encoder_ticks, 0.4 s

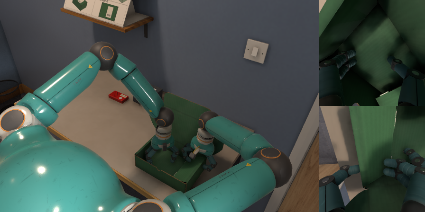R joints 109 51 -91 93 96 -68 -30, 528 -93 46, 0 9 -100, -7 99 9, 46, tips 0 -31 129, 12 32 131, -12 32 131. L joints 135 32 -128 97 -63 43 30, 470 39 19, -1 1 -100, 75 -66 -1, 72, tips 0 45 145, 12 -44 147, -12 -44 147. Torso joints 407. Base. Camera -128 -407 871, 63 49 -61, 63 -78 2
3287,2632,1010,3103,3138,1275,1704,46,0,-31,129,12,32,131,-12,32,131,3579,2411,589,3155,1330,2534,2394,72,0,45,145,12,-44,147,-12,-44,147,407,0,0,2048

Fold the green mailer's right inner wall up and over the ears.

3284,2588,984,3072,3103,1254,1726,40,0,-27,128,12,30,130,-12,30,130,3567,2404,578,3155,1313,2509,2405,58,0,42,146,12,-36,148,-12,-37,148,406,0,0,2048
